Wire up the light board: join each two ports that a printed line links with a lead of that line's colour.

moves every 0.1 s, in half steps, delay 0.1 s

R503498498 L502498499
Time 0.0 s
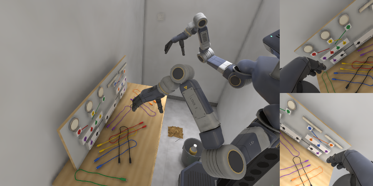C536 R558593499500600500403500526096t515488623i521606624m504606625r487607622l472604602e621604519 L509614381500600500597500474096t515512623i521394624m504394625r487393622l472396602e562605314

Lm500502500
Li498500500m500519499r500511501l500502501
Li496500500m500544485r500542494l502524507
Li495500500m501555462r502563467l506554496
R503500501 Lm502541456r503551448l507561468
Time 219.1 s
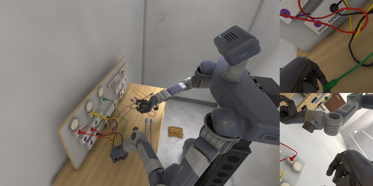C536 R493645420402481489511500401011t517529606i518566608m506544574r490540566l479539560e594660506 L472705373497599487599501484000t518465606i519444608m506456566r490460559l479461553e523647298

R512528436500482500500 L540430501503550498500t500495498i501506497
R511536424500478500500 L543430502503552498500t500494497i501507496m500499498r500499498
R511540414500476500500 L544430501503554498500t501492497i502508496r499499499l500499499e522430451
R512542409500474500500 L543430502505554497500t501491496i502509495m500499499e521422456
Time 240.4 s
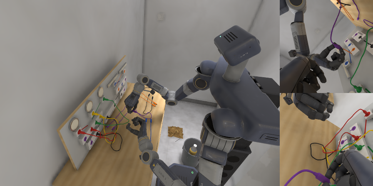C536 R486676436496600504441501419001t517535606i519556608m506545563r490542556l478541551e558672475 L486661406418481554445500416011t518471607i518434608m506456574r490460566l478461560e553663290

R476474412497494499500 L512510538
R481478430499496498500 L511510536
R487484453500496500500 L511508529
R492490471 L508506521
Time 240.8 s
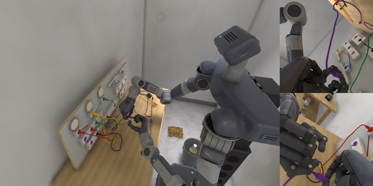C536 R482671421497600504444501417001t517535606i519556608m506545563r490542556l478541551e550667471 L487663413418481554445499416011t518471607i518434608m506456574r490460566l478461560e552666295

R498494487 L506502513
R501498497498500501500
hold
hold
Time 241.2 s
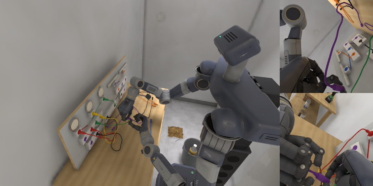C536 R481670419496600503445501417001t517535606i519556608m506545563r490542556l478541551e547666470 L488664415418481554445499416011t518471607i518434608m506456574r490460566l478461560e551668297

Rt502509496i502490493r500501499
hold
R504500502
hold
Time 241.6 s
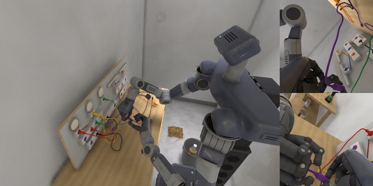C536 R481671419496600503444500417001t518535606i519556607m506545563r490543556l478541551e547666470 L488664415418481554445499417011t518471607i518434608m506456574r490460566l478461560e551668297

hold
R501498502
hold
hold
L495504503
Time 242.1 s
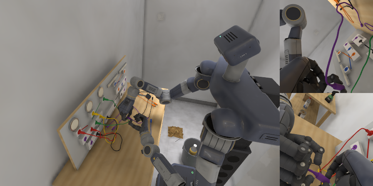C536 R481671419496600503444500417001t518535606i519556607m506545563r490543556l478541551e547666470 L488664415418481554445499417011t518471607i518434608m506456574r490460566l478461560e551668297

L489508508500498500500
L486510512501498497500
L486510512501496497500t500496500i500504500
L487508509t500495500i500505500
